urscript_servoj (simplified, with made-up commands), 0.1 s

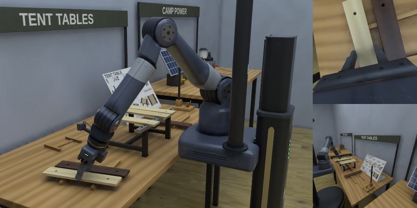R joints -62 56 82 -41 32 85, 385 452 43, 43 8 -90, 18 -98 0, 51. Torso joints 469. Base. Camera -316 1261 563, 44 -86 -26, -89 -46 0
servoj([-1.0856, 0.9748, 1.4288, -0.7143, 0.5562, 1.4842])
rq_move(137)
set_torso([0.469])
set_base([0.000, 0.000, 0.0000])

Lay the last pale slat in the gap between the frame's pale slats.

servoj([-1.0656, 0.8583, 1.4997, -0.6639, 0.5954, 1.4118])
rq_move(164)
set_base([0.000, 0.000, -0.0004])
